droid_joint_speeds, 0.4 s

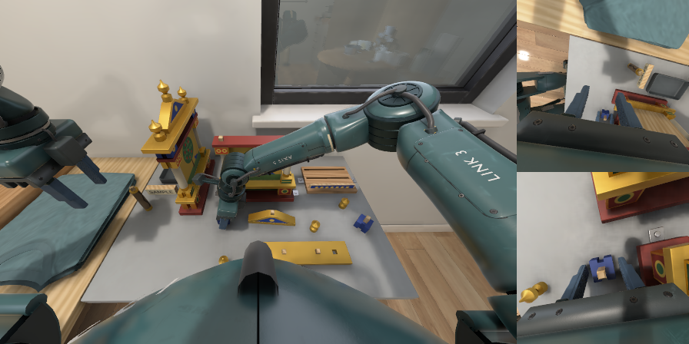R joints 95 1 -117 93 -85 48 -1, 382 104 20, 0 26 -97, 100 1 0, 55. L joints 112 81 -91 128 -74 104 -41, 317 328 231, 0 0 -100, 100 1 0, 48. Torso joints 303. Base. Head 0 46. Camera 110 0 492, 70 0 -72, 0 -100 0

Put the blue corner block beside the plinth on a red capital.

[-0.01, 0.00, 0.00, 0.00, 0.00, 0.00, 0.00, 0.77, 0.00, 0.00, 0.00, 0.00, 0.00, 0.00, 0.00, 0.56, 0.000, 0.000, 0.000, 0.000, 0.00, 0.00]
